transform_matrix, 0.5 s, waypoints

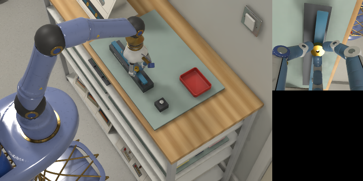R 478 -80 940, -1 -1 -100, -88 47 0, 21, tips 0 -18 146, 15 10 146, -17 10 146. Base. Camera -114 -894 2412, 31 42 -85, 79 -62 -3
matrix: -0.472 -0.882 -0.006 0.478 -0.882 0.472 -0.011 -0.080 0.012 0.000 -1.000 0.940; gripper: 0.021; thumb: 0.000 -0.018 0.146; index: 0.015 0.010 0.146; middle: -0.017 0.010 0.146
base: 0.000 0.000 0.000

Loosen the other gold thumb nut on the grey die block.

matrix: -0.073 -0.997 -0.010 0.478 -0.997 0.074 -0.017 -0.080 0.018 0.008 -1.000 0.939; gripper: 0.007; thumb: 0.000 -0.015 0.144; index: 0.012 0.007 0.144; middle: -0.013 0.007 0.144
